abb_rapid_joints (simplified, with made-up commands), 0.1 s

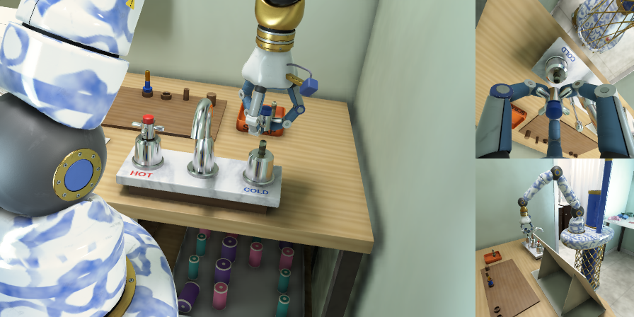R joints 30 25 5 108 -3 47 -126, 455 -189 990, 1 0 -100, -22 98 0, 19, tips 0 -19 132, 15 9 132, -14 7 132. Torso joints 582. Base. Camera -282 -191 1372, 85 4 -52, 11 -99 10
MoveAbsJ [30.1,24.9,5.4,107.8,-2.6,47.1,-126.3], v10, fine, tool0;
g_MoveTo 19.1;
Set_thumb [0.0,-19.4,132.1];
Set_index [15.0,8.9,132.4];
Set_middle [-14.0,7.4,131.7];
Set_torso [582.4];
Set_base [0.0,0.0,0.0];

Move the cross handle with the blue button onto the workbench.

MoveAbsJ [27.2,29.5,5.7,101.5,-3.3,49.0,-122.9], v300, fine, tool0;
g_MoveTo 4.2;
Set_thumb [0.0,-16.2,129.7];
Set_index [9.8,5.5,128.9];
Set_middle [-9.0,5.4,129.6];
Set_base [0.0,0.1,0.0];
